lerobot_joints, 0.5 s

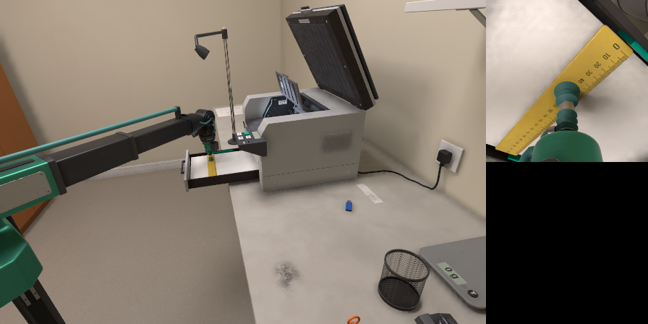R joints -90 87 197 218 0 -87 83, 57 894 43, 0 0 -100, -11 99 0, 40. Torso joints 541. Camera 824 156 570, -55 69 -46, 80 59 -8
{"j1.pos": -89.6, "j2.pos": 87.2, "j3.pos": 196.8, "j4.pos": 218.0, "j5.pos": -0.2, "j6.pos": -87.0, "j7.pos": 83.2, "grip.pos": 100, "t1.pos": 540.6}

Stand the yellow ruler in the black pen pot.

{"j1.pos": -89.5, "j2.pos": 87.2, "j3.pos": 196.9, "j4.pos": 218.1, "j5.pos": 0.0, "j6.pos": -86.9, "j7.pos": 83.1, "grip.pos": 0, "t1.pos": 540.6}
